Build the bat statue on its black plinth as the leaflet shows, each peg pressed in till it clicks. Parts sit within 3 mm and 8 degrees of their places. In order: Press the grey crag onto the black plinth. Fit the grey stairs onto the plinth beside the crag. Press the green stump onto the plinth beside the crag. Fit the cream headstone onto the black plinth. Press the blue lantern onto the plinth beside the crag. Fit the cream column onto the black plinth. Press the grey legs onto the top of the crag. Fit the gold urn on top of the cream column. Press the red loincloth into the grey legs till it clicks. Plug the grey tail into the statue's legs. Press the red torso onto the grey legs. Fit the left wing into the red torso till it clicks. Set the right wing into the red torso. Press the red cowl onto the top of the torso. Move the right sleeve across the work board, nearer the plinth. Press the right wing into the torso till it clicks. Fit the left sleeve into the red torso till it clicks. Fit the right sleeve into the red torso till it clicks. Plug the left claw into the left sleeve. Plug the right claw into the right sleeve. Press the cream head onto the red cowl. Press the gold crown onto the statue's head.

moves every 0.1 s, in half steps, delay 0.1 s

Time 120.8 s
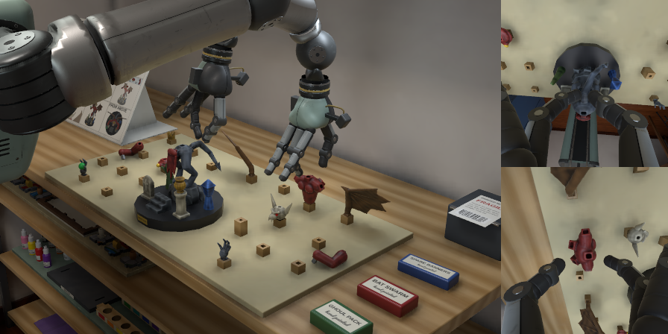C523 R533630566500600500425500434052t500465645i523600631m500534647r477596635e503537500 L478616576481598490564505423007t500513645i523398629m500489647r477399630e418523589

L494502497t500495500m500506500
L491506495t500494500
L491510493t500491496i500501501m500513494r500500499
L489512493t500487494i500506505m500519490r500505504
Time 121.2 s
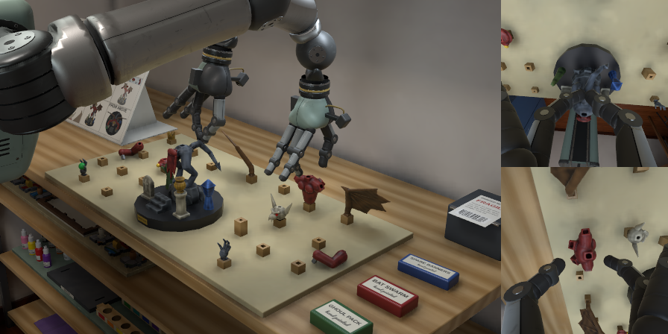C523 R533630566500600500425500434052t500465645i523600631m500534647r477596635e503537500 L477617576481598490564505423000t500509645i523398629m500494647r477399630e418523589

L487514493t500492496m500513494
L485516490t500493497i500504503m500512495
L483520488i500502502m500513494r500498498
L483520488t500495498i500502501m500510495r500496497
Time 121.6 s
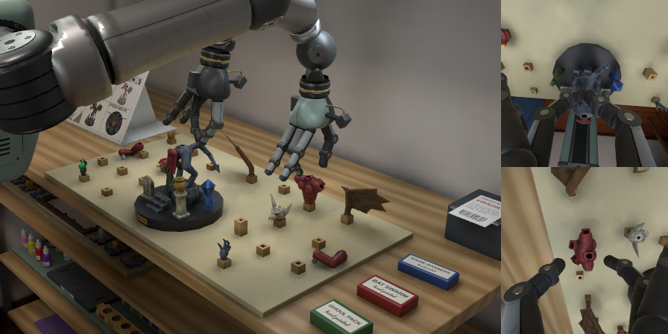C523 R533630566500600500425500434052t500465645i523600631m500534647r477596635e503537500 L477618575482598490564504423000t500507644i523403634m500494647r477406637e418524591

Lr500495496
Li500500499m500510496
Li500499499r500496497
L483520490
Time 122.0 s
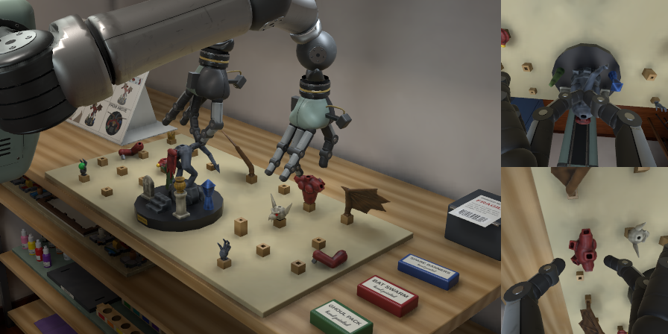C523 R533630566500600500425500434052t500465645i523600631m500534647r477596635e503537500 L477618575482598490564504424000t500507644i523405635m500493647r477404635e417524591

hold
L481522488
L481524488
L481524488
